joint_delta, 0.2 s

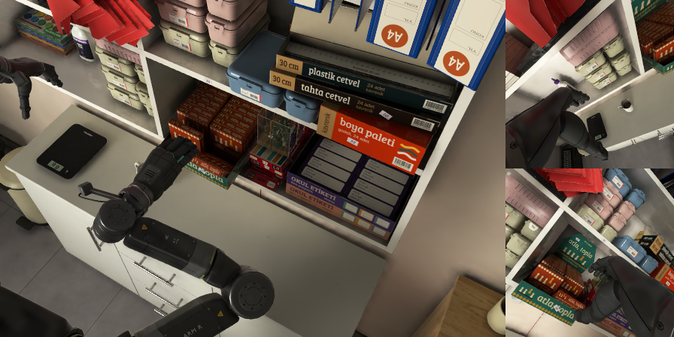R joints 91 38 -53 132 29 -108 65, 458 -152 577, 69 -7 -72, 72 -7 70, 80, tips 15 -1 124, 21 94 125, 4 94 125, -13 94 122, -27 95 107. L joints 144 42 -108 88 103 -84 43, 475 223 608, 0 0 -100, -100 0 0, 96, tips 15 12 123, 21 -106 124, 4 -106 125, -13 -107 122, -28 -104 102. Torso joints 383. Camera -74 -583 1470, 54 24 -81, 42 -91 0

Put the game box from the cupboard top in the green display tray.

done
